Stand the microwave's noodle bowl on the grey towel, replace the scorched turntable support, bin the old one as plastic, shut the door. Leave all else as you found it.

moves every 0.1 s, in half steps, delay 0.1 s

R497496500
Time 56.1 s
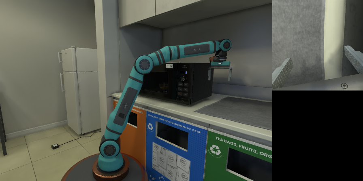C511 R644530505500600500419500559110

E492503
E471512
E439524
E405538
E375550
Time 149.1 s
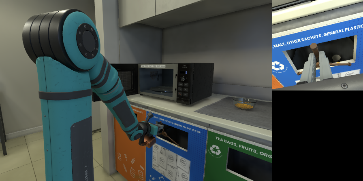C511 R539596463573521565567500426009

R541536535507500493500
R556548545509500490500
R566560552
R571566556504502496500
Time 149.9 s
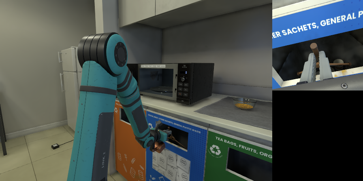C511 R556612477574516565566500425009

R576562495480504522500
R574556485479504524500
R569550478479506524500
R566546478480506523500
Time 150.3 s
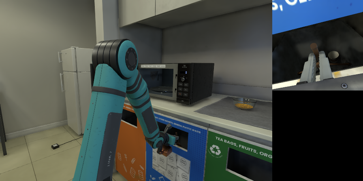C511 R569624478572532562565500424009

R552536481484506518500
R538526485488504514500
R520514491
hold
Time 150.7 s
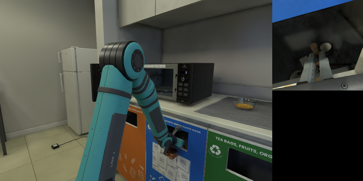C511 R579631475569546556563500422009

hold
hold
R498496499500500500525
hold
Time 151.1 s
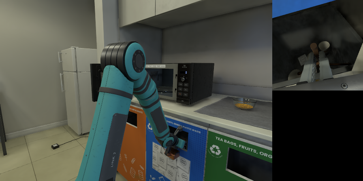C511 R580632474569547555562500422009

hold
hold
R496496499
R483486492502500504500
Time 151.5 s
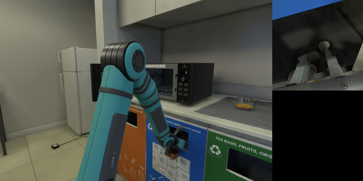C511 R580632474569548555562500422034

R467476484502500507500
R443458469504502511500
R422444460506502515500
R406430458511506519500
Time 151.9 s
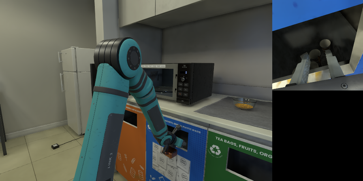C511 R574628471567550555562504422034

R400420459514508524500
R401416471519514528500
R403412482523518530500
R410412492526522533500
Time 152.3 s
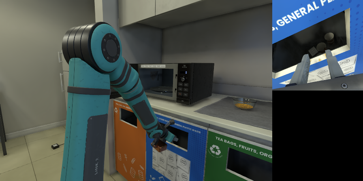C511 R558615465563553556556518419034

R415410498527522532500
R417410501527524533500
R417410504527524534500
R422410508526524533500
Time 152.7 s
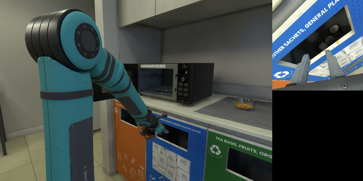C511 R544600465561556556539540417034

R424410512527524534500
R428410519526524534500
R431410526524524535500
R436410531524524535500
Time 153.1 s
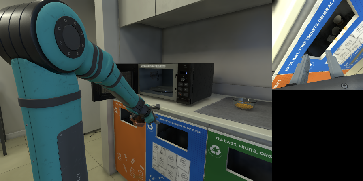C511 R532586467558559556518558420034

R440410535524524535500
R443408541522524535500
R444408545522526535500
R444408548521526535500
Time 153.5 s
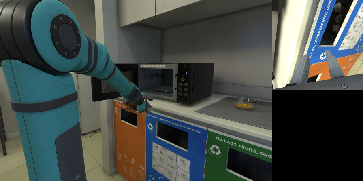C511 R521571474553563556494569428034

R445408547522526536500
R445406547522524534500
R446406547522524535500
R445406548522524534500
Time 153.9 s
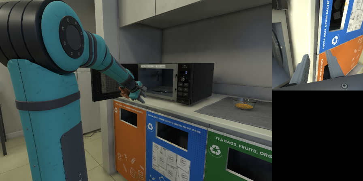C511 R512556482549567557470574439034

R445408549522524536500
R444408549523526536500
R444406551522526534500
R442406553521526533500
